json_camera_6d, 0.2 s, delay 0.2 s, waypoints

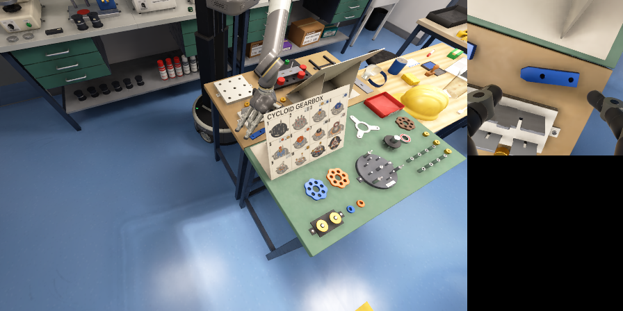R 130 -160 924, 1 58 82, -75 54 -38, 109, tips 0 -67 176, 30 125 157, 0 65 178, -30 123 159. Base. Camera 1588, 4 -54 -84
{"arm": {"position": [0.130, -0.160, 0.924], "rotation": [0.660, 0.611, -0.437, -0.751, 0.543, -0.375], "gripper": 0.109, "thumb": [0.000, -0.067, 0.176], "index": [0.030, 0.125, 0.157], "middle": [0.000, 0.065, 0.178], "ring": [-0.030, 0.123, 0.159]}, "base": [0.000, 0.000, 0.000]}

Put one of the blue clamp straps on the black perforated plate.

{"arm": {"position": [0.127, -0.141, 0.937], "rotation": [0.600, 0.641, -0.479, -0.800, 0.487, -0.351], "gripper": 0.108, "thumb": [0.000, -0.067, 0.176], "index": [0.030, 0.125, 0.157], "middle": [0.000, 0.065, 0.178], "ring": [-0.030, 0.125, 0.157]}, "base": [0.000, 0.000, 0.000]}
